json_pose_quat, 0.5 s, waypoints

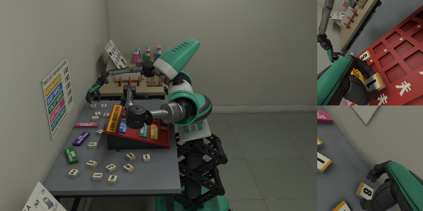R 681 -410 57, 1 0 -100, 92 39 1, 47, tips 15 16 124, 23 78 126, 6 78 125, -10 40 66, -22 39 59. L 397 -39 134, 25 1 -97, 0 100 1, 31, tips 15 -23 124, 23 -69 125, 7 -70 125, -10 -43 56, -22 -42 51. Base. Camera 197 1740 967, 0 -91 -41, -100 1 -2
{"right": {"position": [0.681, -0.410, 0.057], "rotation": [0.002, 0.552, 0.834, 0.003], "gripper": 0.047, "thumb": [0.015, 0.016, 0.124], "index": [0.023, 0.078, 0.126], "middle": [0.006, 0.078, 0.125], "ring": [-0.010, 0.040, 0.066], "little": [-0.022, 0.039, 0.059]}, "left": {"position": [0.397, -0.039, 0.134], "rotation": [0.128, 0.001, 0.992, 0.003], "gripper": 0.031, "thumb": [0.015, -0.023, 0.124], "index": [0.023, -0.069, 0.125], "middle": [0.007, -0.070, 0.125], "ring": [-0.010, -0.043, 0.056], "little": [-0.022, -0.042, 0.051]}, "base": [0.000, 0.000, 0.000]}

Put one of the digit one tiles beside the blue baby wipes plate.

{"right": {"position": [0.680, -0.409, 0.058], "rotation": [0.003, 0.551, 0.834, 0.002], "index": [0.023, 0.077, 0.126], "little": [-0.021, 0.039, 0.059]}, "left": {"position": [0.401, -0.041, 0.128], "rotation": [0.127, 0.001, 0.992, 0.001], "gripper": 0.016, "thumb": [0.016, -0.038, 0.121], "index": [0.023, -0.062, 0.123], "middle": [0.006, -0.063, 0.123], "ring": [-0.011, -0.042, 0.056]}}
